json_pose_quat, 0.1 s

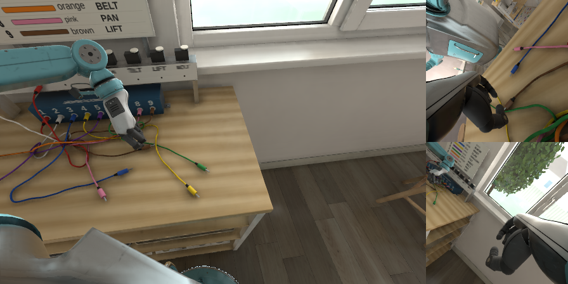R 433 -303 255, 16 23 -96, 76 59 27, 10, tips 17 29 106, 18 65 107, 6 44 74. L 403 339 42, 21 -19 -96, 68 73 0, 10, tips 17 -29 107, 18 -65 107, 7 -43 74. Base. Camera 184 28 446, 56 23 -79, 38 -92 0
{"right": {"position": [0.433, -0.303, 0.255], "rotation": [0.022, 0.428, 0.893, 0.140], "gripper": 0.010, "thumb": [0.017, 0.029, 0.106], "index": [0.018, 0.065, 0.107], "middle": [0.006, 0.044, 0.074]}, "left": {"position": [0.403, 0.339, 0.042], "rotation": [0.131, 0.364, 0.921, -0.050], "gripper": 0.010, "thumb": [0.017, -0.029, 0.107], "index": [0.018, -0.065, 0.107], "middle": [0.007, -0.043, 0.074]}, "base": [0.000, 0.000, 0.000]}

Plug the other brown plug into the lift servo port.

{"right": {"gripper": 0.011, "middle": [0.006, 0.044, 0.073]}, "left": {"position": [0.401, 0.337, 0.029], "rotation": [0.128, 0.372, 0.918, -0.055], "gripper": 0.007, "thumb": [0.017, -0.031, 0.106], "index": [0.018, -0.063, 0.107], "middle": [0.007, -0.044, 0.073]}}
